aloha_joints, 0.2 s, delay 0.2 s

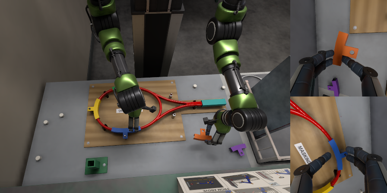R joints -15 -9 100 11 -111 27, 395 -134 117, 30 -4 -95, 94 -17 30, 34, tips 0 -26 145, 12 25 146, -12 25 147. L joints 1 3 84 7 -110 -11, 475 186 101, 28 -22 -93, -95 8 -31, 17, tips 0 15 145, 12 -19 147, -12 -18 146. Torso joints 845. Base. Camera 630 -123 825, -46 5 -89, 7 100 2
[0.019, 0.053, 1.468, 0.113, -1.927, -0.184, 0.13, 0.000, 0.015, 0.145, 0.012, -0.019, 0.147, -0.012, -0.018, 0.146, -0.259, -0.150, 1.741, 0.187, -1.940, 0.466, 0.27, 0.000, -0.026, 0.145, 0.012, 0.025, 0.146, -0.012, 0.025, 0.147, 0.845, 0.000, 0.000, 0.000]

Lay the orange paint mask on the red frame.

[-0.139, -0.204, 1.757, 0.155, -1.956, -0.100, 0.01, 0.000, 0.008, 0.143, 0.012, -0.012, 0.145, -0.012, -0.013, 0.145, -0.259, -0.149, 1.740, 0.187, -1.940, 0.466, 0.27, 0.000, -0.026, 0.145, 0.012, 0.025, 0.146, -0.012, 0.025, 0.147, 0.845, 0.000, 0.000, 0.000]
